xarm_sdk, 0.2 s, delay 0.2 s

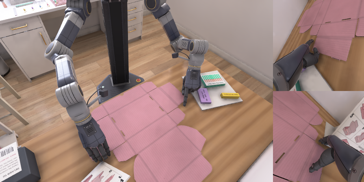R 723 -220 25, -7 -2 -100, 93 35 -7, 96, tips 15 -12 123, 21 106 124, 4 106 125, -13 107 122, -28 104 102. L 545 248 -8, -10 4 -99, -92 37 10, 0, tips 30 -83 87, 28 -146 93, 6 -40 64, -10 -38 58, -21 -38 55. Base. Camera 988 -156 639, -61 18 -77, 26 96 2
right.set_servo_cartesian([722.6, -219.8, 25.1, -175.9, -0.5, 110.4])
right.set_gripper_position(850)
right.move_thumb(14.9, -12.1, 123.1)
right.move_index(21.1, 105.7, 124.2)
right.move_middle(4.0, 106.3, 125.3)
right.move_ring(-12.5, 106.7, 121.6)
right.move_little(-28.2, 104.4, 102.2)
left.set_servo_cartesian([544.9, 247.7, -8.2, 174.1, 0.0, -112.0])
left.set_gripper_position(0)
left.move_thumb(30.2, -83.3, 87.4)
left.move_index(27.6, -146.1, 93.4)
left.move_middle(5.6, -40.0, 64.3)
left.move_ring(-9.6, -37.6, 58.3)
left.move_little(-21.2, -37.9, 54.6)
base.move(0.0, 0.0, 0.0)

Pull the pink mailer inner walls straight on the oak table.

right.set_servo_cartesian([721.4, -219.8, 25.8, -175.9, -0.5, 110.4])
right.move_thumb(14.9, -12.0, 123.1)
right.move_ring(-12.6, 106.7, 121.6)
left.set_servo_cartesian([543.9, 247.3, -7.9, 174.0, 0.1, -112.0])
left.move_thumb(29.8, -83.2, 87.9)
left.move_index(25.7, -139.3, 101.5)
left.move_middle(5.7, -40.0, 64.2)
left.move_ring(-9.7, -37.5, 58.3)
left.move_little(-20.3, -37.7, 53.9)
base.move(0.0, -0.3, 0.0)
